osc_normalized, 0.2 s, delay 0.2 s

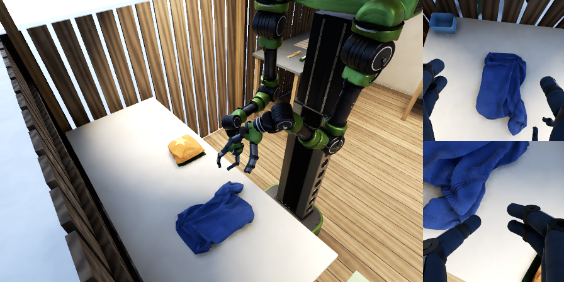R 442 -120 157, 57 -1 -82, 62 -65 44, 32, tips 0 -24 144, 12 25 146, -12 25 146. L 543 79 430, 67 0 -74, 1 -100 0, 119, tips 0 69 146, 12 -67 146, -12 -67 147. Base. Camera 1004 590 1134, -43 -62 -66, -79 61 -5

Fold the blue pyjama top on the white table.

[-0.012, 0.081, -0.078, -0.081, 0.071, 0.136, 0.43, 0.000, 0.000, 0.000, 0.000, 0.000, 0.000, 0.000, 0.000, 0.000, 0.000, 0.000, 0.000, 0.000, 0.000, 0.000, -0.89, 0.000, 0.000, 0.000, 0.000, 0.000, 0.000, 0.000, 0.000, 0.000, 0.000, 0.000, 0.000]
